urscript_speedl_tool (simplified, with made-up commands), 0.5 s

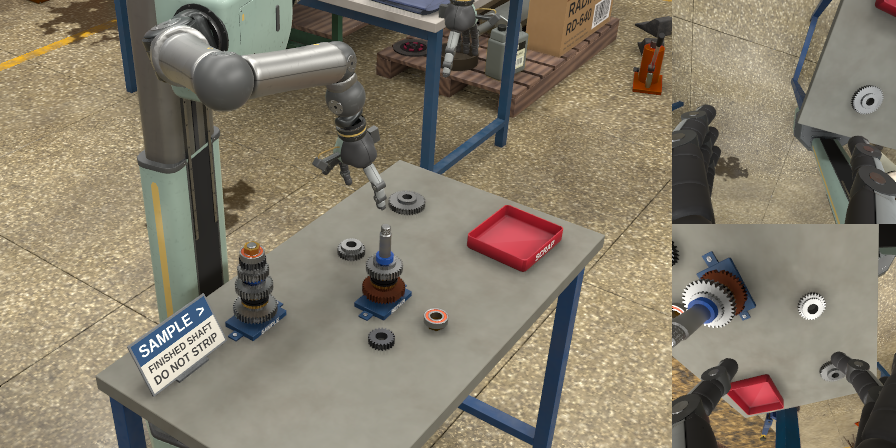R 59 1020 1642, 17 98 12, -58 0 81, 94, tips 0 -57 145, 23 102 129, 0 55 147, -23 98 133. L 300 943 2131, -1 100 0, -43 0 -90, 126, tips 0 76 145, 23 -74 147, 0 -74 147, -23 -74 147. Base. Camera 2048, 0 56 83, 100 0 0

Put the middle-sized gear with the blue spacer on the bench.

right: speedl(in_tool([0.038, -0.164, -0.031, 0.14, -0.53, 0.38]), a=5)
right: rq_move(64)
right: set_thumb([0.000, 0.000, 0.000])
right: set_index([0.000, 0.000, 0.000])
right: set_middle([0.000, 0.000, 0.000])
right: set_ring([0.000, 0.000, 0.000])
left: speedl(in_tool([0.000, 0.001, 0.000, 0.00, 0.00, 0.00]), a=5)
left: rq_move(0)
left: set_thumb([0.000, 0.000, 0.000])
left: set_index([0.000, 0.000, 0.000])
left: set_middle([0.000, 0.000, 0.000])
left: set_ring([0.000, 0.000, 0.000])
set_base([0.000, 0.000, 0.000])
